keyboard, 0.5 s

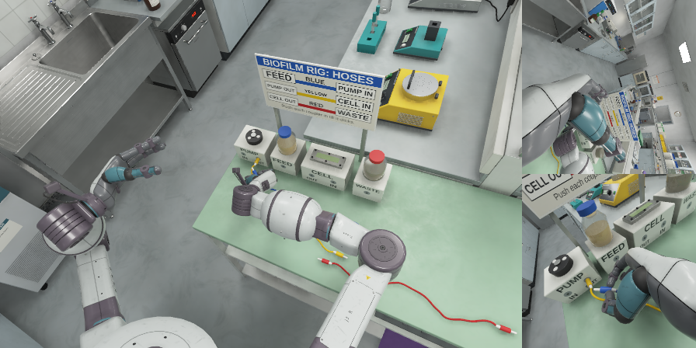R -214 1072 673, -43 66 62, 90 26 35, 0, tips 24 42 133, 29 69 136, 9 55 78. L -377 595 460, 94 -1 34, 31 -36 -88, 119, tips 21 13 152, 30 -130 154, 6 -130 154. Base. Camera 1153, -15 83 53, 98 18 0

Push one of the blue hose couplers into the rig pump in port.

R> a34 r4 w29 k2 e19 j8 x1
